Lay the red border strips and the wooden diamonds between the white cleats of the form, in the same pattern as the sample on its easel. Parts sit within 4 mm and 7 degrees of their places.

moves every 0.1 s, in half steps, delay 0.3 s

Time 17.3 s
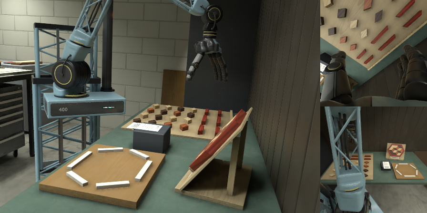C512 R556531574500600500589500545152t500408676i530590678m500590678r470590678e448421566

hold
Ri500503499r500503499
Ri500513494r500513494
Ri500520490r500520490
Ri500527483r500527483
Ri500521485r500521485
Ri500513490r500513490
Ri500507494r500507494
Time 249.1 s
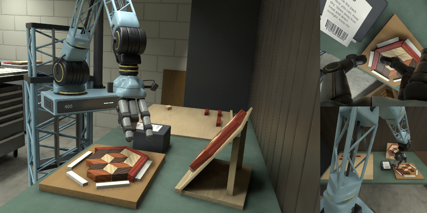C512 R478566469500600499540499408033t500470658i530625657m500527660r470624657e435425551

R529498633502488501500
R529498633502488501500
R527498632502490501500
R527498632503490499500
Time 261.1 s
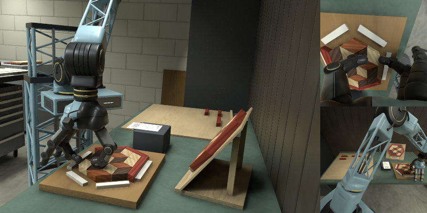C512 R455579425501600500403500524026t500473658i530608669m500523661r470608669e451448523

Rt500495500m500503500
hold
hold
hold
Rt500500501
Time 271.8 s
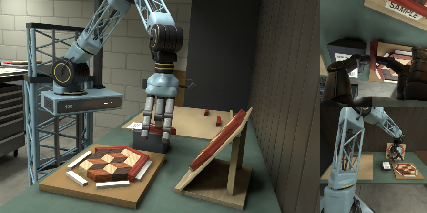C512 R501563458500600500493500400012t500481658i530608669m500516660r470609669e464440552

R439512381498474499500
R442514387498480499500
R447518396500484500500
R456522414498490499500
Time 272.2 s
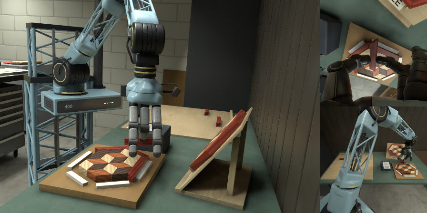C512 R490564436500600500516500401012t500481658i530608669m500516660r470608669e463446538

R467528434498496499500
R482528463
R493526486
R498516499
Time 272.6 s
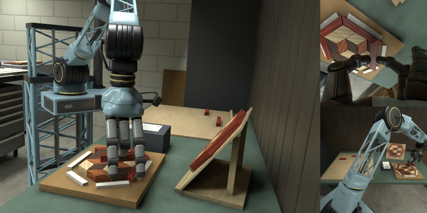C512 R478568414500600501528501404012t500481658i530608669m500516660r470608669e458455520

hold
hold
hold
hold
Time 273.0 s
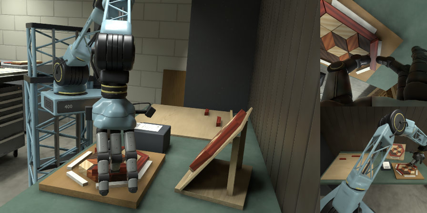C512 R475574410500600500528500404012t500481658i530608669m500516660r470608669e457460515

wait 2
R501500498
R501504498
R501506498
R501506498
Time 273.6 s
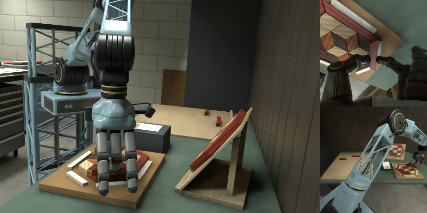C512 R475573409500600500528500404012t500481658i530608669m500516660r470608669e458459515

R501506498
R500508500
R500510500
R499508502
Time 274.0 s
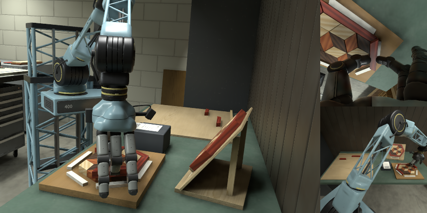C512 R476575409500600500528500404012t500481658i530608669m500516660r470608669e458460515

R499506502
R498504504
R498504504
R501508503
